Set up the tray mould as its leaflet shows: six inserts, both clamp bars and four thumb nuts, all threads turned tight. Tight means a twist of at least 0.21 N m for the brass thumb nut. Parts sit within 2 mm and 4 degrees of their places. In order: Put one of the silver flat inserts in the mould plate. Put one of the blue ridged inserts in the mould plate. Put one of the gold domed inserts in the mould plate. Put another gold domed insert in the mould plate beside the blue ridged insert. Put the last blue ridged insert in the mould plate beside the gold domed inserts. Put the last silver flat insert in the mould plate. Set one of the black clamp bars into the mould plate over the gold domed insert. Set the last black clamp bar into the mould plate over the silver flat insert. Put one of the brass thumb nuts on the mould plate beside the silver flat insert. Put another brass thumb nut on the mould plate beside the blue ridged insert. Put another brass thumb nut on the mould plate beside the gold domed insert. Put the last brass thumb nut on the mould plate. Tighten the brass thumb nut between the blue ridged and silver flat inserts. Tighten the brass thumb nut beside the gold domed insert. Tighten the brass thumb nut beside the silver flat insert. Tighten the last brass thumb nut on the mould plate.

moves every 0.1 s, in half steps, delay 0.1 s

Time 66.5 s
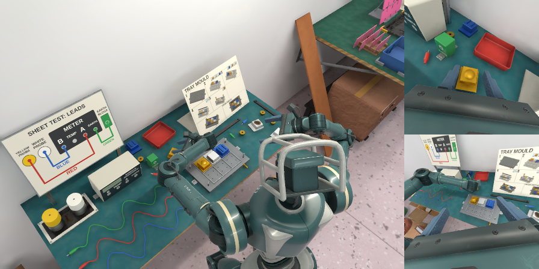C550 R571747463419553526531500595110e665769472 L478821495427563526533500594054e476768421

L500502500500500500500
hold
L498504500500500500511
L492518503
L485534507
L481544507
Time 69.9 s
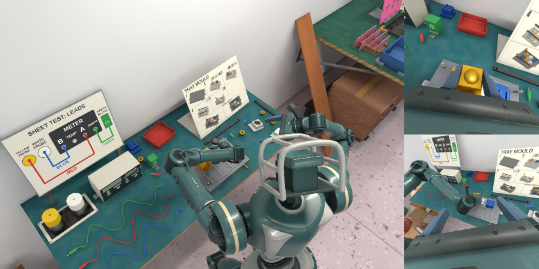C550 R571747463419553526531500595110e665769473 L518815484440563550564499577047e483756428

L583520475500520500500e554488527
L560528481500514500500
L533532490
L511528496
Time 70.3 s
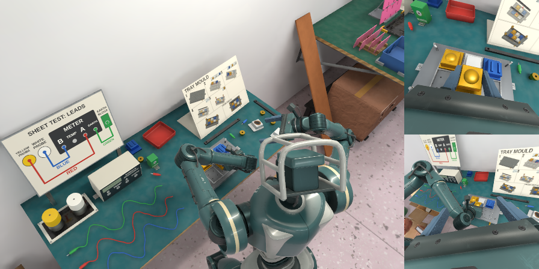C550 R572747464419553526531500595110e666769472 L533819479447563557573500569047e494755433

L504514499
hold
L500498500500502500500
hold
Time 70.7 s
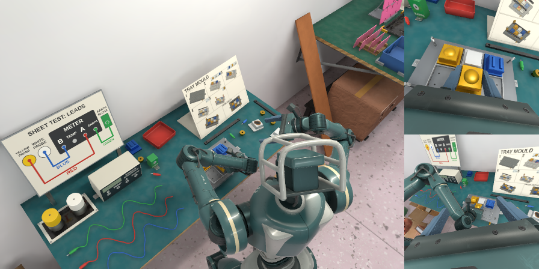C550 R571747463419553526531500595110e666769472 L534822479447563557573500568047e495758434

L500498500500500500500
L500506502500498500500
L502516502
L502520502500498500500
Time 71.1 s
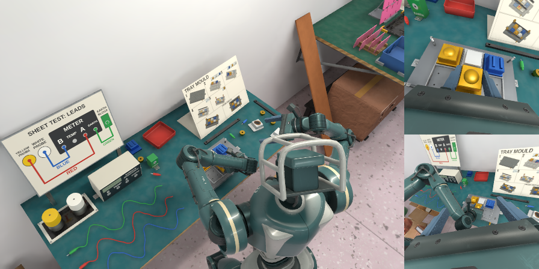C550 R571747463419553526531500595110e666769472 L534823480447563557573500569047e495758434

L502516500
L500514500
L500512500
L500510500
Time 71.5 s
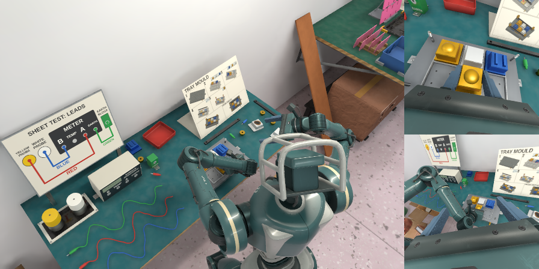C550 R571747463419553526531500595110e666769472 L534827480447563556572500569047e496761434

L502510500
L500508500
hold
hold
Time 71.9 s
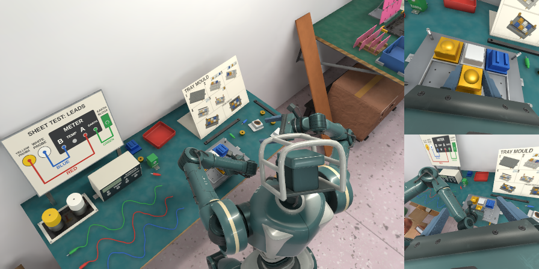C550 R571747463419553526531500595110e666769472 L535829480447563556572500569047e497762434

L498504500500500500510
L498504500500500500506
L500502500
hold
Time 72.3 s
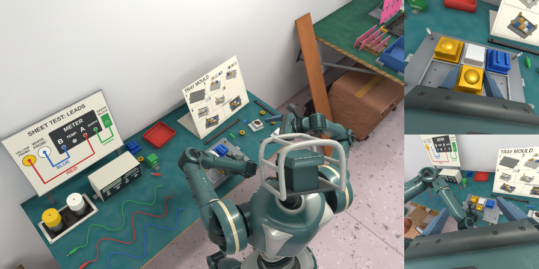C550 R571747463419553526531500595110e666769472 L534829480446563556572500569053e497762434

L502494500
L500472500
L498446500
L492428501
L479424506500498500500
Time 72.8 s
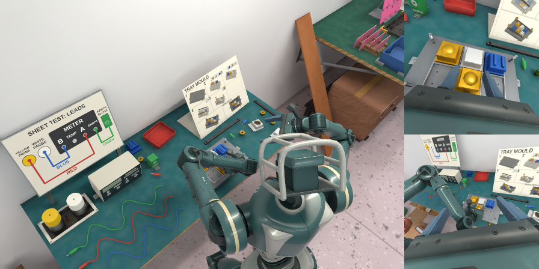C550 R571747464419553526531500595110e666769472 L534823480447563556572500569053e496759434

L451432513500494500500e457450477
L424448520500492500500e448456469
L403466523500492500500
L393480525500492500500
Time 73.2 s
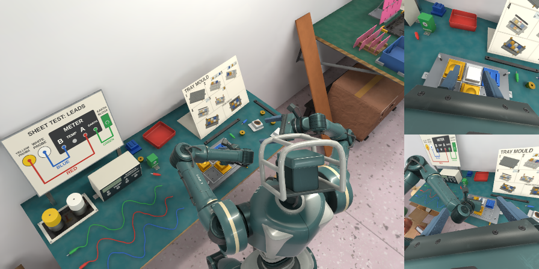C550 R571747463419553526531500595110e665769472 L525809482445563555570499571053e487749429

L391486526500490500500
L391488526500490500500
L393494525500492500500
L393498525500492500500e460494460
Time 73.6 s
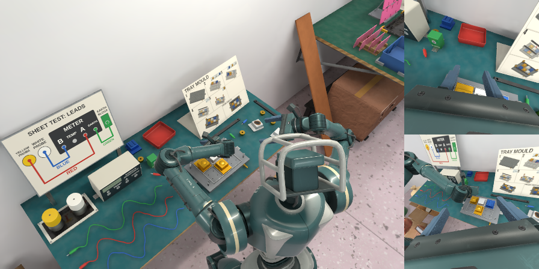C550 R571747463419553526531500595110e666769472 L502806488441563551565500576053e474747420

L397504525500492500500
L399508526500490500500
L403514523500492500500
L403516523500492502500
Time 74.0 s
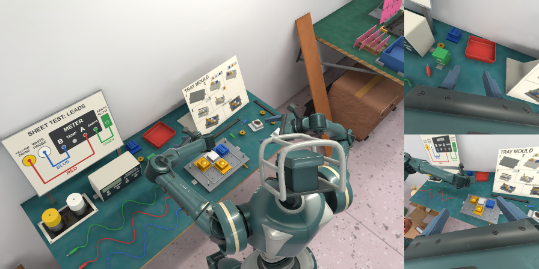C550 R571747463419553526531500595110e665769472 L479806493438563547560500580053e467747413

L405518523500492502500
L407520523500492500500e493512493
L409524522502492500500
L410524522502492500500
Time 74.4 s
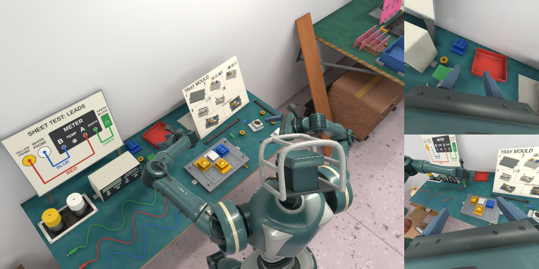C550 R571747463419553526531500595110e665769472 L459810498435563543555500583053e464750410

L414526521500494500500
L414526521500494500500
L414528521500494500500
L418528521502494502500
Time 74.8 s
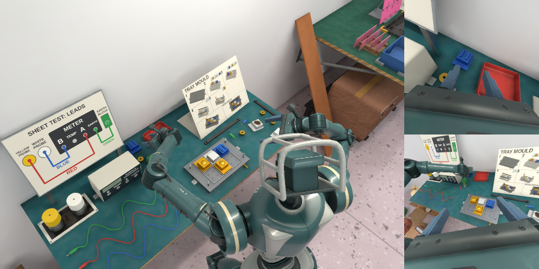C550 R571747463419553526531500595110e665769472 L439816503433563539551500586053e464755411

L434524520502494502500
L452516515
L477508508500498500500
hold
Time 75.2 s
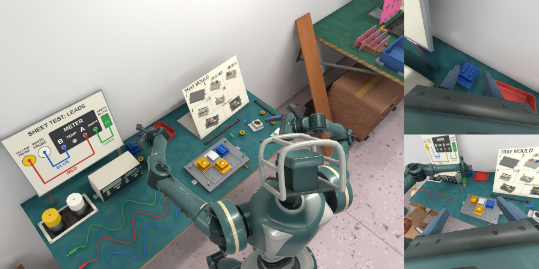C550 R571747464419553526531500595110e665769472 L425821506431563536547500588053e468762415

L502500502
hold
L498504502500500500511
L489516506
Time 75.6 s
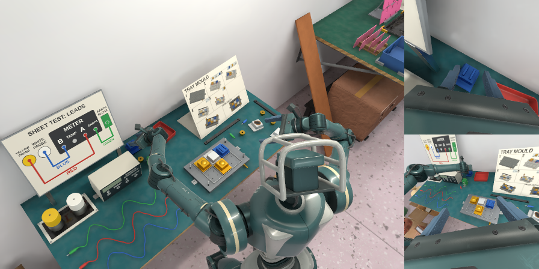C550 R571747463419553526531500595110e665769472 L424821506431563536547500589053e468762415

L481532509
L477540510
L481542509
L485536507
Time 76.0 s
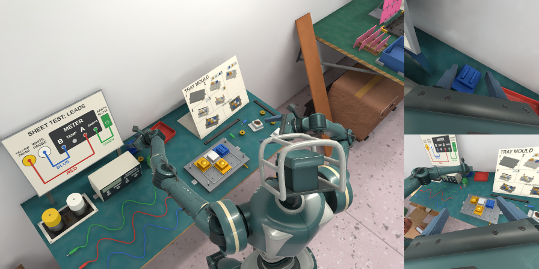C550 R571747463419553526531500595110e665769472 L420828508431563536546500589064e472767418

L489528506
L494516503
hold
hold
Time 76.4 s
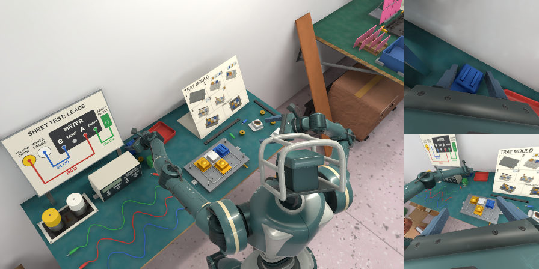C550 R571747464419553526531500595110e665769472 L418833509431563536546500589064e477773421

L500500500502500500460
L500500500502500500460
L500500500500500500460
L500502500500500500490
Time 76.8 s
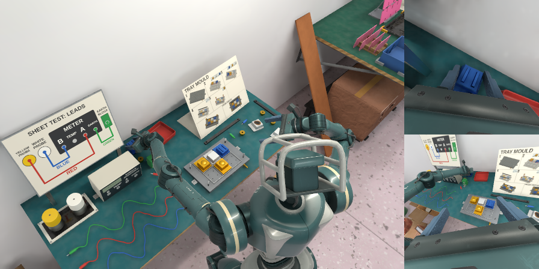C550 R571747463419553526531500595110e665769472 L418833509431563537547499588049e477773421

L500502500500500500490
L500488500500500500490
L500466500500500500490
L502440498
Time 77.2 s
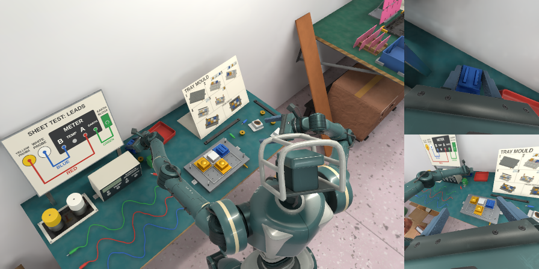C550 R571747464419553526531500595110e665769472 L418832509431563536547500588047e476772421

L508424497
Re500498500 L521420490500502500500e467438475
L538424485500504500500
L561438475498506500500
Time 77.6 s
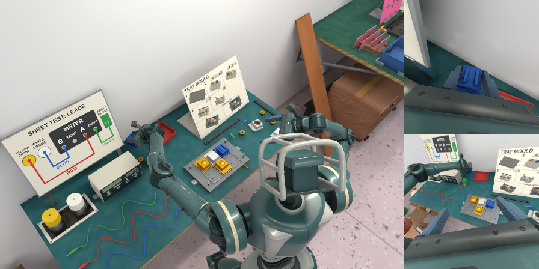C550 R571747464419553526531500595110e665769472 L421816508432563537548500588047e469762416

L581458467498506500500
L595474461500508500500
L600484460500510500500
L604488459500510498500e488472478
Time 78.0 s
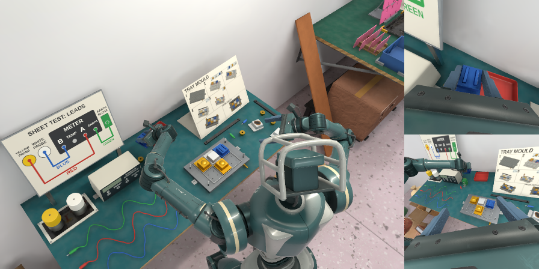C550 R571747464419553526531500595110e666769472 L438808501434562541553500585047e462752408

L606490459500508498500
L606492459500508500500
L606494459500510500500
L604496459500510500500
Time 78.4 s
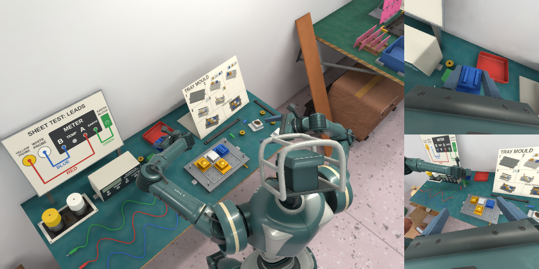C550 R571747463419553526531500595110e666769472 L461806492437563546558500581047e460748404

L605498461500510500500
L607500461500510500500e521492527
L607504461498510500500e526494534
L606506459498510500500e529500537
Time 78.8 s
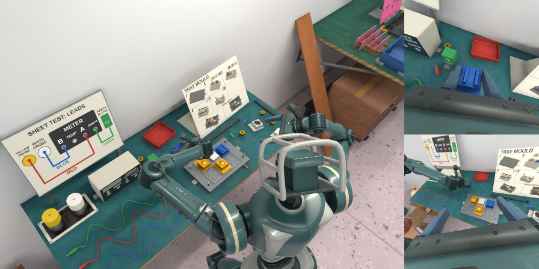C550 R571747464419553526531500595110e665769472 L483805483440562550564500577047e462746407

L606508459500510500500e536502542
L603510461500508500500
L599512462500508500500
L593520465500508500500
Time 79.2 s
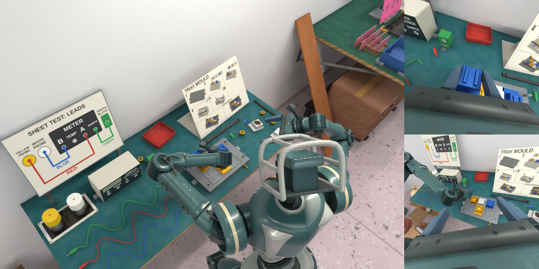C550 R571747463419553526531500595110e665769473 L505807475444562554569500572047e469746415

L584528469500508500500e551514548
L565538476500506500500e554502543
L544548482500504500500e547508534
L525550490e526524522
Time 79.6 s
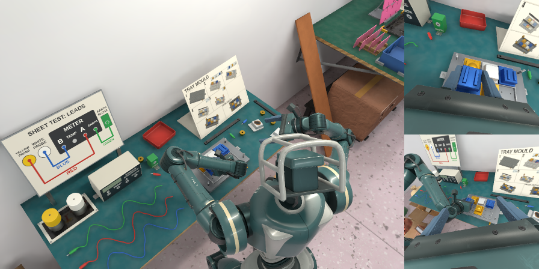C550 R571747463419553526531500595110e665769473 L521814469446562557573500569047e481749425

L509548494e512528512
L502534500
L500514500
hold
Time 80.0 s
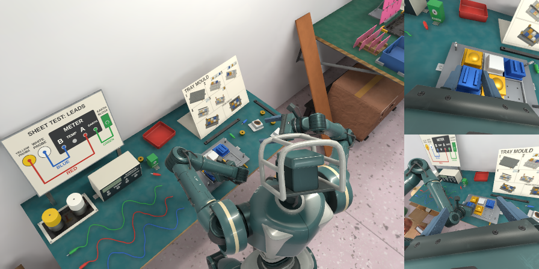C550 R571747464419553526531500595110e665769472 L523823468447562557573500568047e485754429

hold
L500500500
L500502502500498500500
L502504502500496500500
L502506502
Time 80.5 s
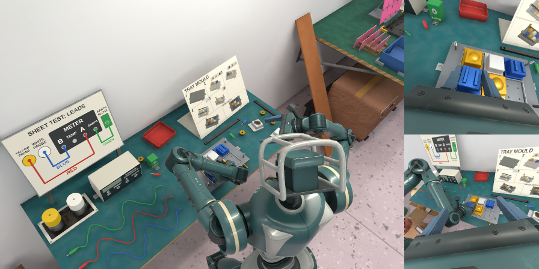C550 R571747463419553526531500595110e665769472 L522823468446562557573500569047e485754429

L500510500
L500512500
L500512500
L500510500
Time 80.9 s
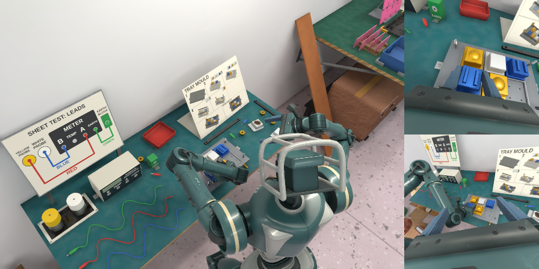C550 R571747463419553526531500595110e666769472 L523825468446562556572500570047e486756429

L500510498
hold
hold
hold
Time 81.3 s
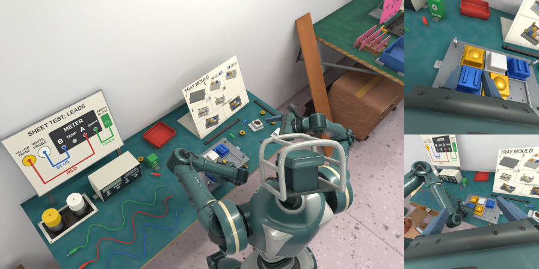C550 R571747463419553526531500595110e665769472 L523826468445562556571499570047e486757429

L500500500500500500500
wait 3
L500500500500500500510
L500500500500500500507
hold
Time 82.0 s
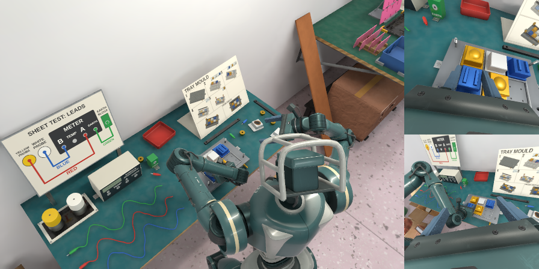C550 R571747463419553526531500595110e665769472 L523826468445562556571499570051e486757429

hold
L500492500
L500474500500502500500
L503458504500504500500
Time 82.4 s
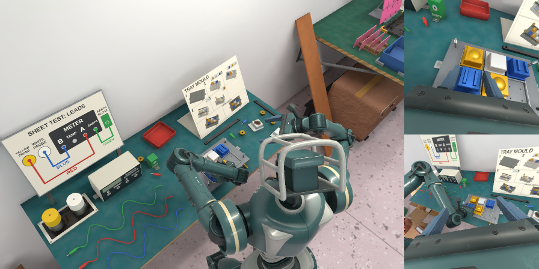C550 R571747463419553526531500595110e665769472 L523825468445562556571499570054e486757429

L510450510500510500500
L520456521500520500500
L532476531500528500500
L537494538500534500500
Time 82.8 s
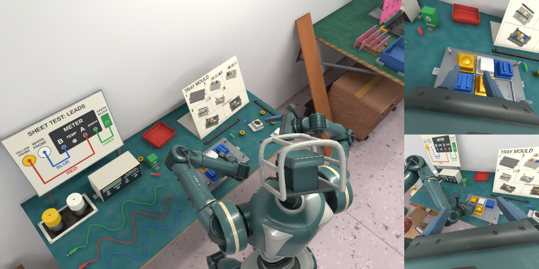C550 R571747463419553526531500595110e665769472 L526816471452562562578499562054e484751428

L540502540500538500500e504484499
L542502539500538500500
L543502537498538500500
L541504537498538498500
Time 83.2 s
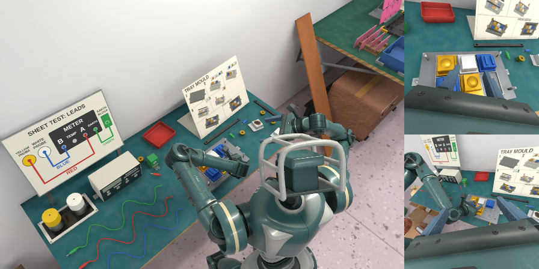C550 R571747463419553526531500595110e665769472 L534816480469562572592500539054e485747428

L539504538500538498500
L541502535500538498500e497492496
L541502535500538500500e500490498
L543502535500538500500e498494498
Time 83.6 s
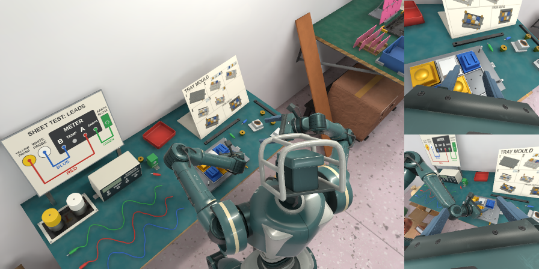C550 R571747463419553526531500595110e665769472 L543816488491563577599500512054e484746427

L543504535500536498500e500498500
L541504533500536498500e500498500
L541504533500538500500e507496503
L541502533500538500500
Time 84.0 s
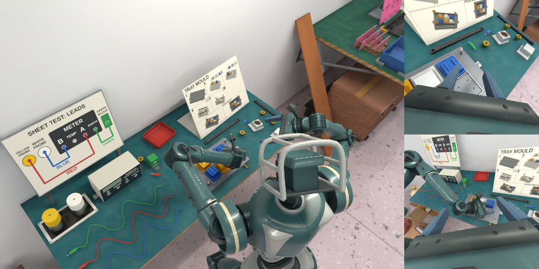C550 R571747463419553526531500595110e666769472 L552817495512563577599500485054e485745427

L542502533500538498500
L541502533500538498500e509506506
L540504531498538500500e514508510
L540504531500536500500e521506513
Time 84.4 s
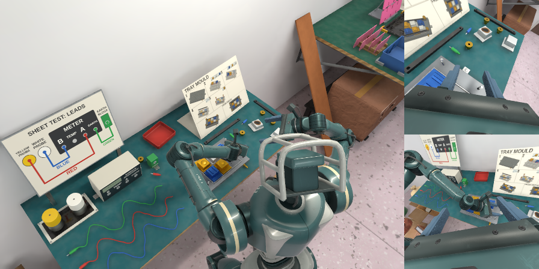C550 R571747463419553526531500595110e666769472 L561818502532563571591500458054e487745429

L539502527500534500500e531494515
L533502525500530500500e541478515
L526498522500526498500
L517498517500518498500
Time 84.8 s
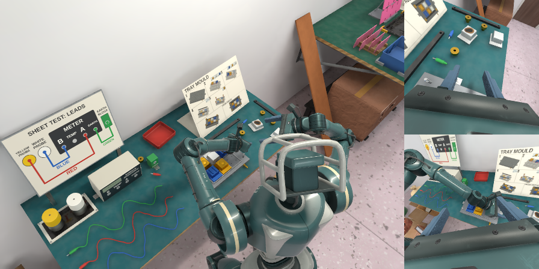C550 R571747463419553526531500595110e666769472 L569819508548563561578500438054e494744432

L508498509500508500500
hold
hold
B500499500
B500496500
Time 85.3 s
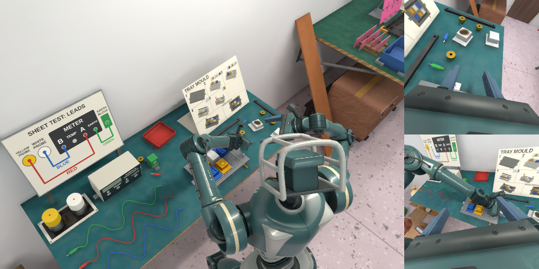C550 R571747463419553526531500595110e665769472 L570818510552563558575500433054e500740433

B501491500
B502485499
B502480499
B503475499
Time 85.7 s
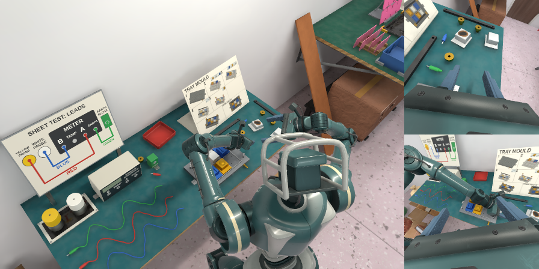C550 R574747465420553526531500595110e669769474 L573818511552563558575500433054e503740435

B503471500
B504468499
B504465499
B504464499
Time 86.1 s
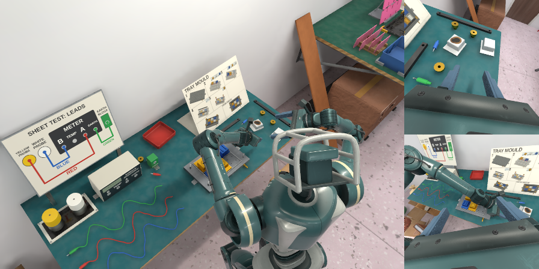C550 R585747471420553526531500595110e679769479 L584818517552563558574500433054e513740440

B504463499
L500500500 B504463499
B504464499
B503466499
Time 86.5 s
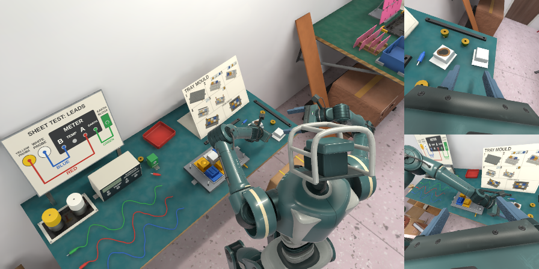C550 R600747478420553526531500595110e694769486 L599818524552563557574500433054e528740448

B503468499
B503471499
B503476499
B502481500
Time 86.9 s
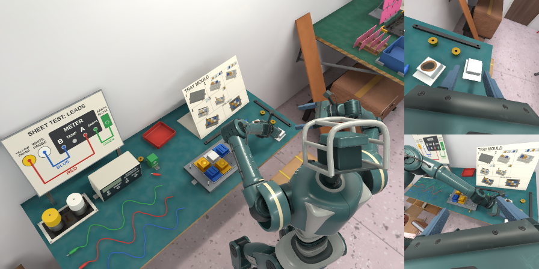C550 R613747484420553526531500595110e707769492 L612818530552563557574500433054e540740454

B502486500
B501490500
hold
hold
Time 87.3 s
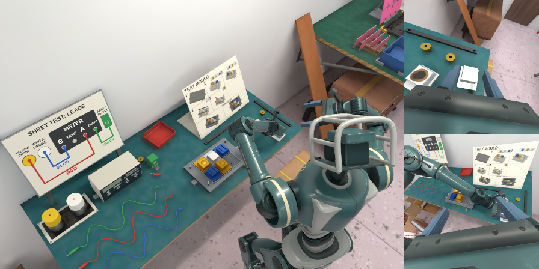C550 R618747487420553527532500595110e713769495 L618818533552563557574500433054e546740458

hold
hold
hold
L502510502500500500511
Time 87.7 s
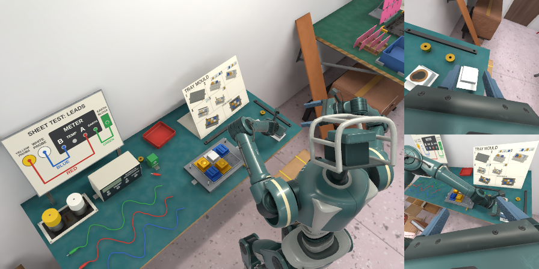C550 R618747487420553527532500595110e713769495 L618818533552563557574500433054e546740457

L502520502
L500516502
hold
hold
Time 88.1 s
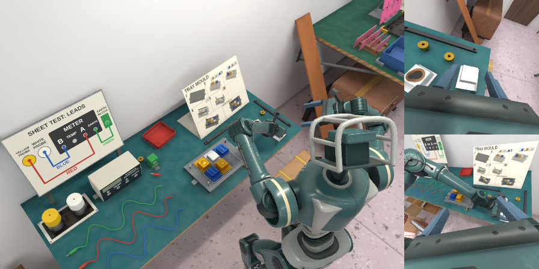C550 R618747487420553527532500595110e713769495 L618821533552563557574500433065e546743458

hold
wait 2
L507516507502500500500
L515532514
L517542513
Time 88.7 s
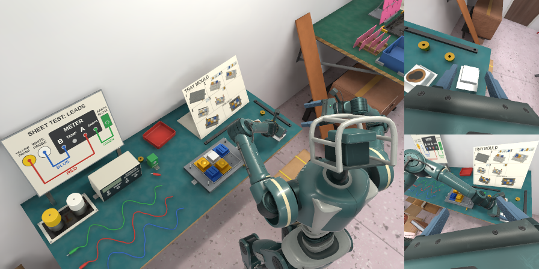C550 R619747487420553527532500595110e713769495 L619822534552563558574500433065e546744458

L515538514
L512536512
L508530511
L505518505
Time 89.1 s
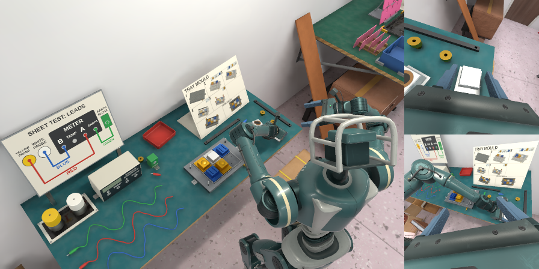C550 R619747487420553527532500595110e713769495 L622830537552563558574500433065e550753461

hold
hold
hold
L500500500500502500460
